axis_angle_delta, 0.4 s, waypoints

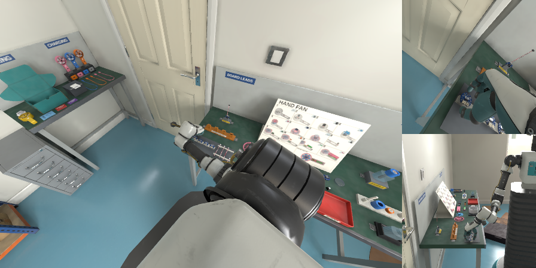R 427 -429 822, 0 2 -100, 31 -95 -2, 23, tips 15 20 124, 15 73 125, 6 43 74, -10 40 66, -21 39 59. Base. Head -48 52. Camera 41 -60 1540, 41 -46 -79, -74 -67 0

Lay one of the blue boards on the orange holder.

position: 0.0 0.0 0.0; gripper: 1.5; thumb: 0.0 0.6 0.0; index: 0.0 -0.7 0.0; middle: 0.0 0.0 0.0; ring: 0.0 0.0 0.0; little: 0.0 0.0 0.0
